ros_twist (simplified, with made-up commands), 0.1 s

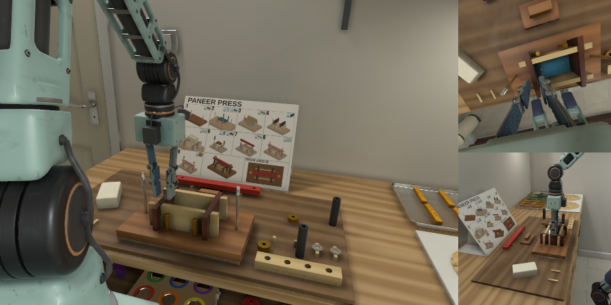R 418 52 129, 0 0 -100, 0 -100 0, 24. Base. Camera -159 -254 466, 91 23 -35, 26 -97 3

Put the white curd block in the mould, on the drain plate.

twist: {linear: {x: -0.001, y: -0.002, z: 0.128}, angular: {x: 0.00, y: 0.00, z: 0.00}}
gripper: {position: 0.024}
cmd_vel: {linear: {x: 0.000, y: 0.000}, angular: {z: 0.00}}
